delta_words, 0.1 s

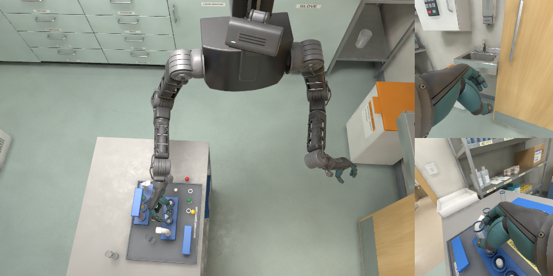R -231 1441 292, 45 67 -59, -80 0 -61, 24, tips 15 26 124, 23 65 126, 6 66 125, -11 43 55. L 594 1476 472, 40 81 -43, -85 16 -50, 41, tips 15 -19 124, 24 -75 125, 6 -75 125, -10 -40 66. Camera 1570, -3 91 42, 100 3 0

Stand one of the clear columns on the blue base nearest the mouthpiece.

R left 2 down 1 tipnear 1 close 15t500511498i499494499m500495499r500500500 L right 0 close 1t500500500i500499500m500500500r500500500
